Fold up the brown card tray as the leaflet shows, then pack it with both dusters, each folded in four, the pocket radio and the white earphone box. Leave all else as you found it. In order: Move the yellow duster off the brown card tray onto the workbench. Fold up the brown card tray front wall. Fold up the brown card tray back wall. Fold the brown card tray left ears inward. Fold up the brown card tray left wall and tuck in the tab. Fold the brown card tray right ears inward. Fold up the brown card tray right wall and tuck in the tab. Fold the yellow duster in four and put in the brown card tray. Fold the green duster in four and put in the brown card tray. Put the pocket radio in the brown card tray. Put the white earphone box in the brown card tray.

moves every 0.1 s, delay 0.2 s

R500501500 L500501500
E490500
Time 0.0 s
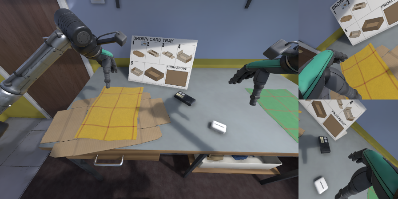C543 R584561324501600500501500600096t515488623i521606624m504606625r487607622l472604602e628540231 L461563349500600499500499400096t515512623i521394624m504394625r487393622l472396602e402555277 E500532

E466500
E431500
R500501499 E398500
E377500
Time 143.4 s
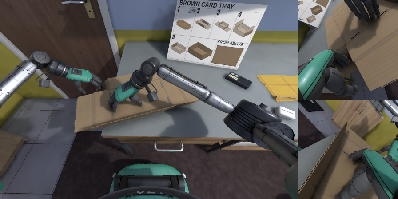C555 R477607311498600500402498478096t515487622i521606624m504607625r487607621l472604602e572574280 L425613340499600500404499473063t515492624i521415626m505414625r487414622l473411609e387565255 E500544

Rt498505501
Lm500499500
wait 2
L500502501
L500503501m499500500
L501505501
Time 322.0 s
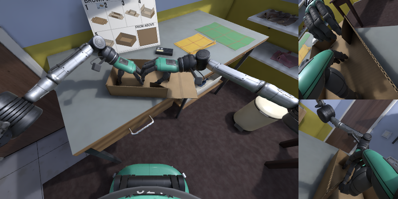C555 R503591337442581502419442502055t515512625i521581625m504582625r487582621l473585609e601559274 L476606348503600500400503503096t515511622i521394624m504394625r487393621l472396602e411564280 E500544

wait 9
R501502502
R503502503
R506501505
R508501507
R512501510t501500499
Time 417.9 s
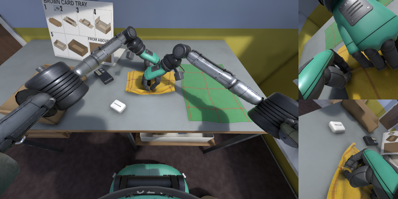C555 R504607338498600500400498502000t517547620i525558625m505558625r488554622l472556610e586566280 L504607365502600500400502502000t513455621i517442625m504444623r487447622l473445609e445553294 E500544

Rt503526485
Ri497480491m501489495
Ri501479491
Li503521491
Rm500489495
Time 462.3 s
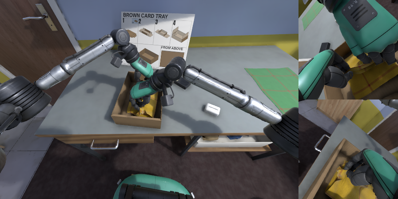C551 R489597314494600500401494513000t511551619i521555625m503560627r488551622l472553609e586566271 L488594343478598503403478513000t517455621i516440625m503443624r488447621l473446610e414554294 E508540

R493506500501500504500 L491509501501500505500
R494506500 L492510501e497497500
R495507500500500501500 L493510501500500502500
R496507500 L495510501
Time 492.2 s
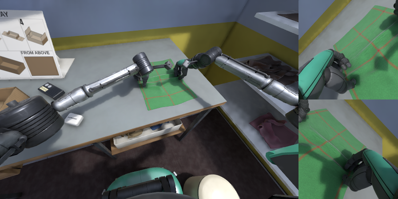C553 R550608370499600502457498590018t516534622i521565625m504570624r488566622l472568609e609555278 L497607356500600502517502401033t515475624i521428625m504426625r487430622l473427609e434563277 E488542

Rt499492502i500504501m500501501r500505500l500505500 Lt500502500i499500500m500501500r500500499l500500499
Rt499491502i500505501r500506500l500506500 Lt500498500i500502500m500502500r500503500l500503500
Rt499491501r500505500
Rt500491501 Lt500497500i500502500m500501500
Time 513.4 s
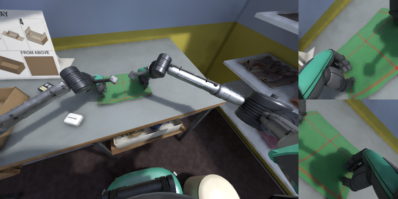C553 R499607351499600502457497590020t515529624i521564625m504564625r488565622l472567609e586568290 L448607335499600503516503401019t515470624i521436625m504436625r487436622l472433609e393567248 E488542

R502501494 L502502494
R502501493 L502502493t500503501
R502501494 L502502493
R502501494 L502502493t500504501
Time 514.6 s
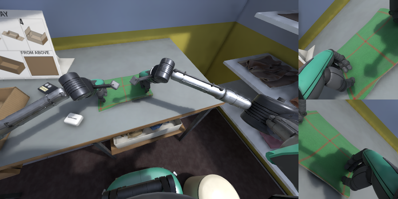C553 R501607344499600502457497590019t515530624i521564625m504564625r488565622l472567609e591568287 L451607328499600503516503401021t515471624i521436625m504436625r487436622l472433609e392568245 E488542

R500489501t500499500 L499489501t501494499i500502500m500501500r500505500l500505500
R499486502t500502499 L499486502t500496499i501500500m500499500r500499500l500499500
R499485502 L499485502l500498500
R499486502 L500486503i500499500m500499500l500497500
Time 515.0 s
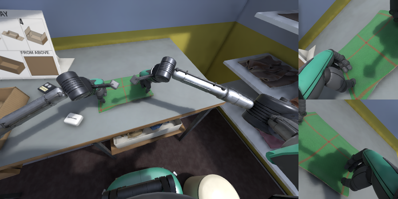C553 R502603344499600502457497590022t515527625i521564625m504564625r488565622l472567609e591567287 L451603328499600503516503401020t516471624i521437625m504436625r487438622l472436609e391567245 E488542

R499491502 L500492502e499493504
R499496501 L500497501
hold
hold
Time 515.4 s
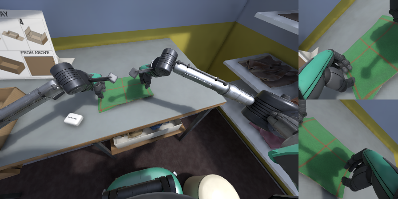C553 R501599345499600502457497590020t515529624i521564625m504564625r488565622l472567609e590566289 L451599329499600503516503401020t515470624i521436625m504435625r487435622l472433609e391565247 E488542

R500501499500498500500 L499500501500502500500
R500500499500497500500t500498500i500502500m500502500r500502500l500502500 L499499502500505500500t500502500i500498500m500498500r500498500l500498500
R501499498500495500500 L498498504500508500500
R501498498500493500500t500497500i500502500m500503500r500503500l500503500 L497498505500511500500t500504500i500497500m500497500r500497500l500497500
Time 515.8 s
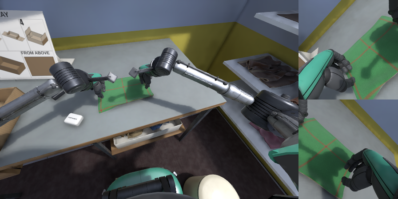C553 R501598345499600502455498589020t515529624i521565625m504565625r488565622l472567609e590566289 L450598329499600503513503401021t515471624i521436625m504435625r487435622l472433609e391564246 E488542

R500498497500492500500 L496497507500514500500
R500497497500491500500t500497500i500502500m500502500r500503500l500503500 L496497508500516500500t500504500i500497500m500497500r500497500l500497500
R500497497500490500500i500502500r500502500 L495496509501516500500i500497500l500497500
R500497497500490500500i500503500m500502500r500502500l500502500 L496496509501517500500t500503500i500496500m500497500r500497500l500496500
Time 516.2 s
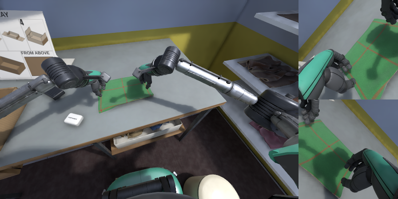C553 R501597344499600502446498584026t515526624i521567625m504567625r488568622l472570609e592565288 L449597332500600503494503400028t515475624i521432625m504432625r487431622l473430609e389562245 E488542

R500497497500490500500t500498500m500502500r500502500l500502500 L496497508500517500500m500497500r500497500
R500497497500490500500t501498500i500503500m500503500r500502500l500502500 L496497508500517499500t500503500i500497500m500497500r500497500l500497500
R499498497500489500500t501498500r500502500l500502500 L495497508500517499500i500498500m500497500r500497500
R497499496500489500500t500497500i500502500m500502500r500502500l500502500 L496497509501517500500t500504500i500497500m500497500r500497500l500497500
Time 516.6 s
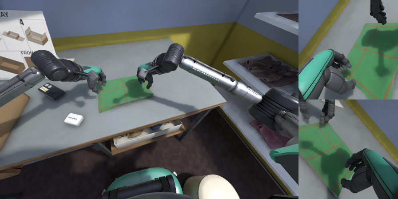C553 R501595342498600502434498575031t515524624i521570625m504570625r487571622l472572609e594563288 L447595336501600503470503405034t515478624i521428625m504428625r487428622l473426609e387560245 E488542

R495499495500488500500i500502500m500502500r500502500l500502500 L496499509501517500500
R492500494500486500500t500497500i500502500m500502500r500502500l500503500 L497500508500517500500i500497500m500498500r500498500l500497500
R489501493500485500500i500502500m500502500r500502500e496496506 L497501508500518500500
R487501493500485500500t500498500i500502500m500502500r500503500l500503500 L497502508500518499500t500502501i500498500m500498500r500498500l500498500
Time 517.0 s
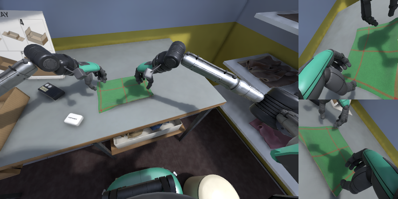C553 R499595341499600501422498562036t515521624i521573625m504573625r487573622l472575609e593562288 L446594339502600503448504415041t515481624i521425625m504425625r487425622l473423609e388559247 E488542

R487501493500485499500t500498500i500502500m500503500 L497503508500517499500
R487501493500484499500t500497500i500502500r500502500l500502500 L497502508501517500500t500503500i500498500m500497500r500497500l500498500
R486502492500484500500i500502500m500502500r500502500l500502500 L497502507501517500500t500502500
R486502492500484500500t500497500i500502500m500502500r500502500 L497503507500517500500t500502500i500498500m500498500l500498500
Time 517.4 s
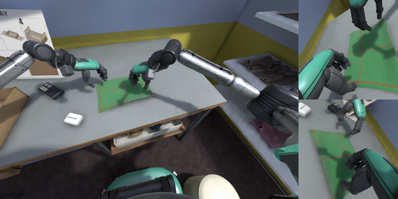C553 R494594337499600501410499543041t515519624i521575625m504576625r487576622l472578609e590561291 L445594343503600503428504430045t515483625i521423625m504423625r487423622l473421609e390559251 E488542

R485502492500484500500i500503500m500502500r500502500l500502500 L497503508500517500500t500502500i500498500r500498500l500498500
R485502493500485500500t500498500m500502500r500502500l500502500 L498503508500517500500t500502500i500497500m500498500r500498500l500497500e511496515
R484502493500485500500t500498500i500502500m500502500r500502500l500503500 L498503507500516500500t500502500e511495515
R482502491500485500500t500498500i500502500m500502500r500502500 L498503506500514500500t500502500m500498500r500498500
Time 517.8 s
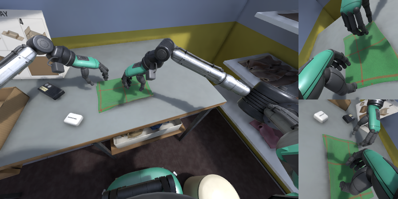C553 R487595334499600500402499522047t515516624i521578625m504578625r487578622l472580609e585562294 L444595346504600502414505450050t515486624i521421625m504421625r487420622l473418609e395558256 E488542

R479503490500486500500t500498500m500502500r500502500 L498504505501511500500
R476503490500488500500t500498500i500502500m500502500r500502500l501502500 L499504504501508500500i500499500m500499500l500499500
R473503491500489500500 L499503502500505500500
R470503490500489500500t500498500i500502500r500502500 L499503501500503500500t500501500m500499500r500499500
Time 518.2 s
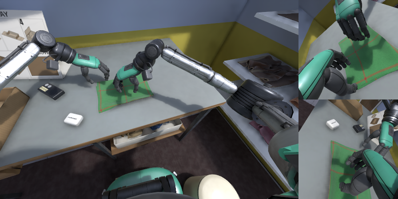C553 R479596331500600500400500502051t515514624i521580625m504580626r487580622l472583609e576563297 L443597348505600502406505465053t515487624i521419625m504419625r487418622l473416609e399558261 E488542

R469504489500490500500m500501500 L499504500500502500500
R468504489501490500500m500501500l500501500 L501505500i500499500m500499500
R469503489501490500500 L501504500500501500500
R470503489500491501500t501499500i500501500m500501500r500501500 L500504500t500501500i500499500m500499500r500499500l500499500
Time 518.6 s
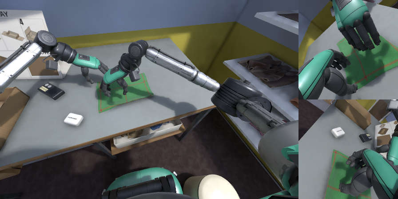C553 R466597327500600500401500486054t514512624i521581625m504581625r487582622l473584609e564564299 L443598348505600502405505469055t515488624i521419625m504418625r487418622l473416609e400558262 E488542

R473504490500492501500m500501500 L500503500500501500500
R476503492500493501500 L501503500
R481502494501494500500t500499500 L501503500
R487502496501496500500
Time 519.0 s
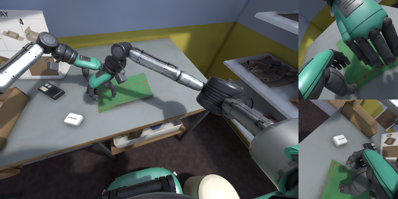C553 R455598323500600499403499474055t515512624i521582625m504582625r487583622l473585609e553563300 L443599348505600501405505470056t515489624i521418625m504418625r487417622l473415609e400558263 E488542

R493502497500498500500
hold
hold
hold
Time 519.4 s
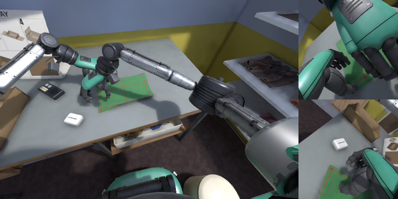C553 R451599322500600500404500470056t515511624i521582625m504582625r487583622l473585609e549563300 L443599348505600501405505470056t515489624i521418625m504418625r487417622l473415609e400558262 E488542

R501502500 L500502500
R501504500 L499504499
R502508500 L499508498
R503512499e504501500 L498510497
R503514499 L498512497500501500500
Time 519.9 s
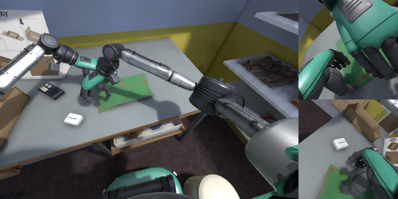C553 R451600322500600500404500470056t515511624i521582625m504582625r487583622l473585609e549564300 L443601348505600501405505470056t515489624i521418625m504418625r487417622l473415609e400559262 E488542

R503513500 L499513497
R502512500 L500512498
R501509500 L500509499
R500507500 L500507500
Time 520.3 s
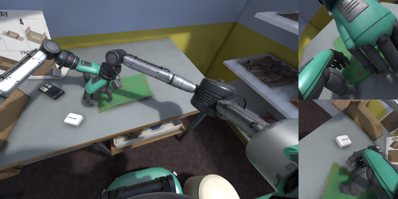C553 R452605322500600500404500470056t515511624i521582625m504582625r487583622l473585609e551565299 L442605347505600501405505470056t515489624i521418625m504418625r487417622l473415609e400561261 E488542

R500506500 L500506500
R500505500
L499504500
hold
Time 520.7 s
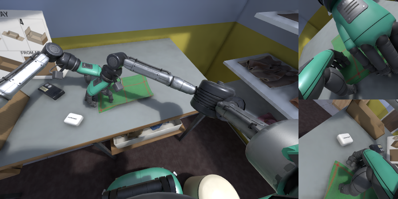C553 R452607322500600500404500470056t515511624i521582625m504582625r487583622l473585609e550566299 L442607347505600502405505471056t515489624i521418625m504418625r487417622l473415609e401561261 E488542

hold
Lt500501500
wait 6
R500502501500500502500 Ll500501500
R500502501499500503500t500501500m500499500r500498500l500498500 Lt501500500r500502500l500502500
Rt500506500i500497500m500498500r500494500l500494500 L500503500t500495500i500503500m500501500
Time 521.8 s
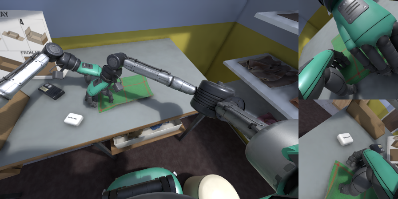C553 R452607322499600500404499470056t516511624i521582625m504582625r487583622l473585609e551566299 L442607347505600501405505471056t515489624i521418625m504418625r487417622l473415609e401561261 E488542

R501503500t499501500i499500500m500499500r500498500l500499500 Lt501491500i500505500m500503500
R500503500500500501500t499501500i500499500r500501500 Lt501487499i500506500
R500503500t499502500i500499500m500499500r500498500l500499500 L501503500t501484498i500507499m500505499r500501500l500501500
Rt500508500i500496500m500498500r500495500l500495500 Lt500503500i500498500m500501500
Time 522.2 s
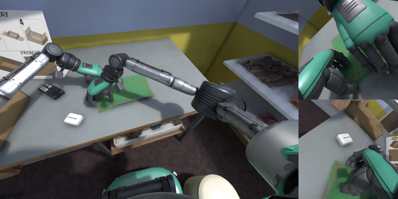C553 R453607322497600499404497471054t516512624i521581625m504581625r487580622l473583610e552567299 L442607347505600501405505471048t515483624i521422625m504420625r487419622l473417609e401561261 E488542

Rt499503500i500499500m500499500r500497500l500497500 L501503500t499509501
R500503500t500508500i500496500m500497500r500497500l500496500 Li500497501m500500501r500502500l500502500
R500503500t499502500i500499500m500499500r500501500l500501500 L500503500t499509501
R500503500t500507500i500496500m500498500r500497500l500497500 Lt500504501i500503500m500502500r500503500
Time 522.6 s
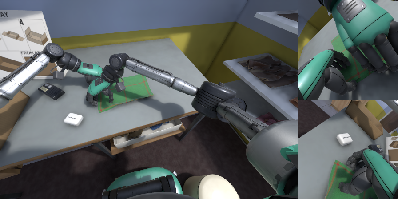C553 R453607322497600499404497471050t516514624i521579625m504579626r487577622l473579610e552567299 L443607347505600502405505471046t515482624i521421625m504421625r487420622l473418609e401562261 E488542

Rt499502500i500499500m500498500r500501500l500501500 Lt500497500i500502500r500506500l499506500
R500503500t499505500i500498500r500496500l500496500 L499503500t500491499i500504499m500502499
R500503500t500511498i500495499m500496499r500496500l500496500 L500503501t501485497i500506499m500504499r500505500l500505500
Rt499503500i500499500m500499500r500499500l500499500 L501503501t501482497i500508499m500505499l500503500
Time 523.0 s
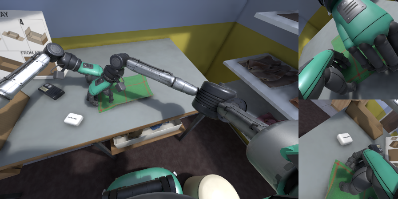C553 R453607322497600499404497471046t516515625i521576625m504577625r487575622l473577610e552567299 L443607347505600501405505470043t515482624i521424625m504423625r487425622l472423609e401562262 E488542

R500503500t500509499i500495500m500497500r500497500l500497500 Lt500505501i500499501m500501501r500498500l500498500
Rt499499500i500502500m500500501r500503500l500503500 Lt499512502m500499501
Ri500501500r500501500l500501500 Lt499511502i500497501m500500501r500499500l500499500
R500503500t499499500i500501500m500499500 L500502500t499507501
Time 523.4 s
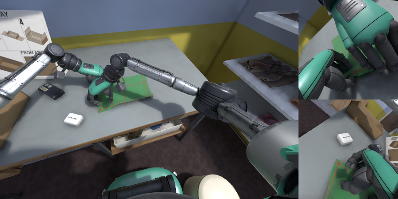C553 R454607322497600499405497470037t515521624i521572625m504574625r487572622l473574610e552567298 L443607348505600502405505471034t515475624i521427626m504426625r487425622l472424609e401562262 E488542

Rt500501500i500498500m500497499r500499500l500499500 Lt500502501i500502500m500502500r500503500l500502500
R501503500t500506500i500497500r500495500l500495500 L500503500t500497500i500504500r500507500l500506500
R501503500t501514498i500493499m500496499r500494500 L500503500t501492499i500506499m500502499l500506500
Rt501519496i500491498m500495499l500495500 Lt500501500i500501500m500501500r500499500l500500499
